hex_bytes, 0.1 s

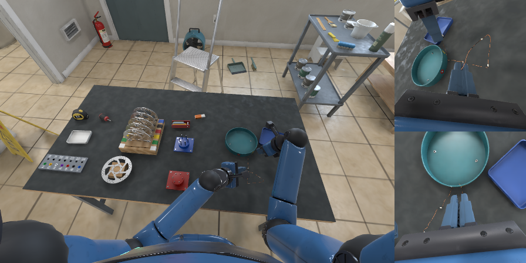R 301 719 417, -21 92 32, 84 0 54, 7. L 196 712 315, 69 58 44, 4 58 -81, 2. Base. Camera 1611, 0 81 59, 100 0 0

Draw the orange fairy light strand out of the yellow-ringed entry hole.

8198077E1800800800FFF800800800800800800FF6800800800
